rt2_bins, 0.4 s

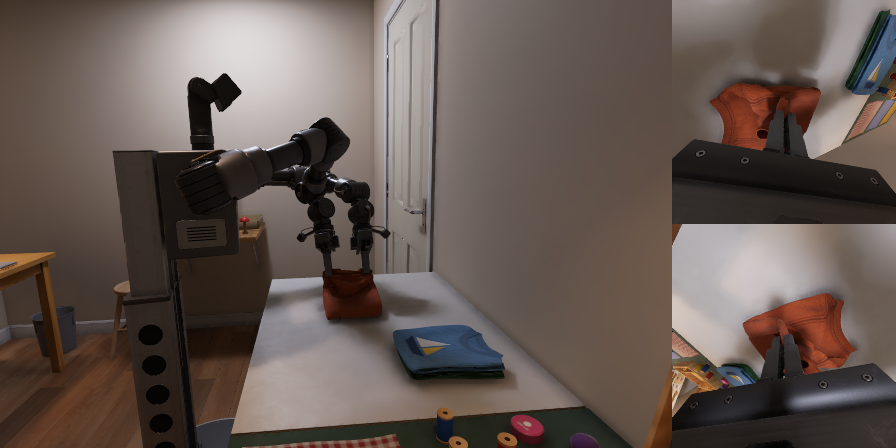R 405 -28 100, 0 -43 -90, 37 84 -39, 4. L 525 -46 98, -10 -54 -84, -16 -82 55, 4. Base. Camera 148 -1148 468, 24 95 -18, 97 -25 -2

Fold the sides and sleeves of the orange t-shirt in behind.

0 129 135 108 128 128 128 247 130 136 107 126 129 128 249 128 128 128
